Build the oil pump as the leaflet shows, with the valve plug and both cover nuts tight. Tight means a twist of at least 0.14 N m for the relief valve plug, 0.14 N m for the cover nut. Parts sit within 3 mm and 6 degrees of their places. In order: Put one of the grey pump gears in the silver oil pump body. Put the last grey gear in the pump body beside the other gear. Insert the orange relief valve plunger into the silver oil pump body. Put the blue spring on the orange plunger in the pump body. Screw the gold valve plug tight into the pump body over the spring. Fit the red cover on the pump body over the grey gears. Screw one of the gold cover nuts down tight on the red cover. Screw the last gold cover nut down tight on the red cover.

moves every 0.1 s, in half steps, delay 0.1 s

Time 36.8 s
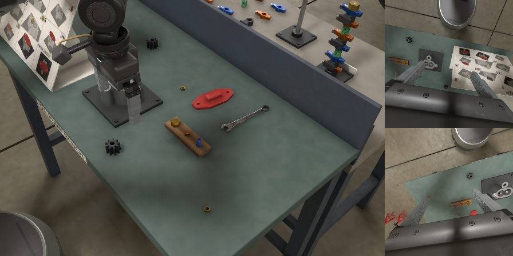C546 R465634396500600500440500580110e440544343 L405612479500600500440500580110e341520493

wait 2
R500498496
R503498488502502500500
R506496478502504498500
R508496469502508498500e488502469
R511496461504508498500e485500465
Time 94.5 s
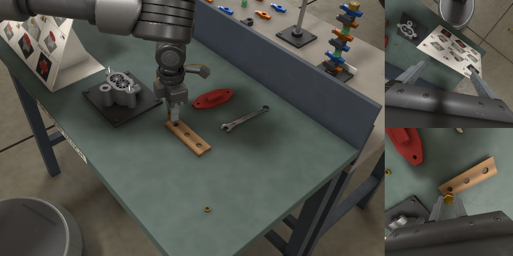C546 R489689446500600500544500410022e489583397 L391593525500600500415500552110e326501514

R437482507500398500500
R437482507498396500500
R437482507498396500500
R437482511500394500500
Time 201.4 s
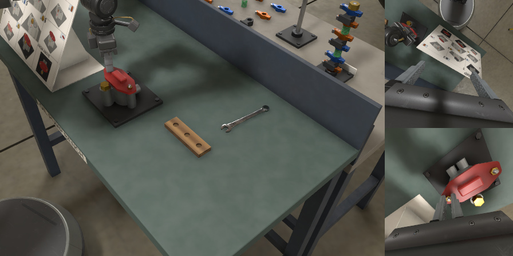C546 R443681487500600500510500401012e481584449 L391593525500600500415500552110e326501514

R500500498500628500500e500506498
R500500498500626500500
R500500498500626500500
R500500498500628500500
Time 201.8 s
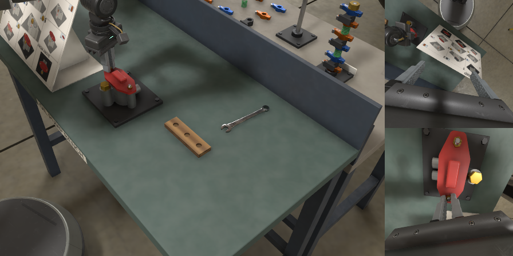C546 R443681487500600500441500419012e481585449 L391593525500600500415500552110e326501514

R498500498500628500500
R498500498500628500500e500508498
R498500498500626500500
R498500498500628500500
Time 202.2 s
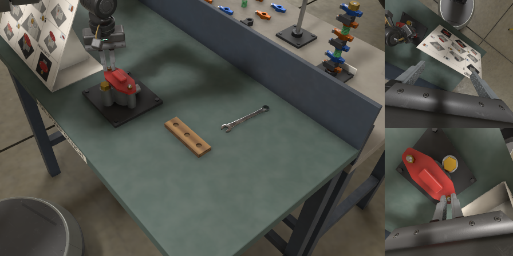C546 R443681487500600500401500490012e481588448 L391593525500600500415500552110e326501514

R498500498500602500500
R498500498500558500500
hold
hold
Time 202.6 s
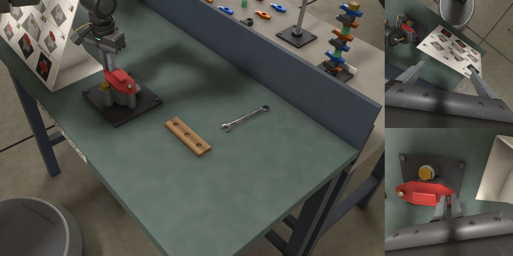C546 R443681487500600500416500554012e481590447 L391593525500600500415500552110e326501514

hold
R498500498500498500510
R498500498500498500509
hold
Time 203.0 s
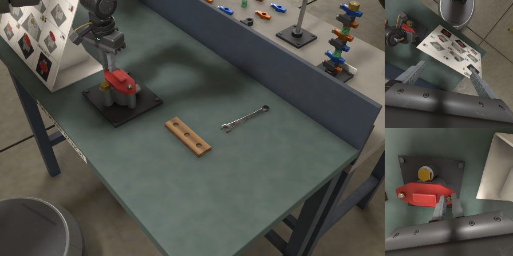C546 R443681487500600500416500555021e481590447 L391593525500600500415500552110e326501514

hold
R498498502500474500500
R498498502500430500500e500486506
R500498502500392500500
